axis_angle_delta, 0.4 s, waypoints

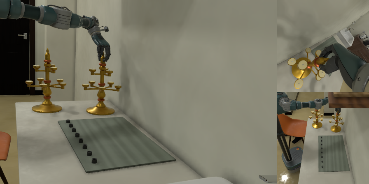R 700 -268 316, 0 2 -100, -15 -99 -2, 21, tips 9 27 124, 25 62 125, 7 64 125, -10 42 56, -22 42 51. Base. Camera -601 -1403 495, 81 55 -20, 57 -82 7

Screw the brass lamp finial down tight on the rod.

position: 0.0 -0.1 1.4; rotation: -0.21 -0.14 -0.97 0.2; gripper: 2.7; thumb: 0.0 -0.3 0.0; index: 0.0 0.3 0.0; middle: 0.0 0.3 0.0; ring: 0.0 -0.1 0.0; little: 0.0 0.0 0.0
base: 0.0 0.0 0.0
